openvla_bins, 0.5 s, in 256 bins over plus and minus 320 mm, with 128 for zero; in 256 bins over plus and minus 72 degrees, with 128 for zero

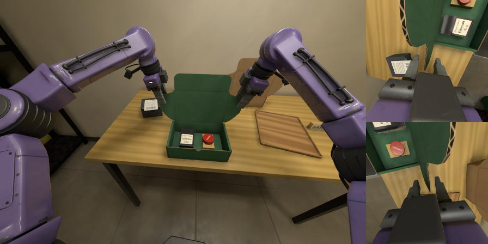R 238 -86 508, -15 60 79, 11 -78 61, 40. L -87 -107 532, 19 62 76, -10 78 -62, 40. Base. Head 9 40. Camera 460, 0 -77 -64

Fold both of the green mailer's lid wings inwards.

128 131 124 128 128 129 1 128 131 124 128 127 127 0 128 128 128 128 128
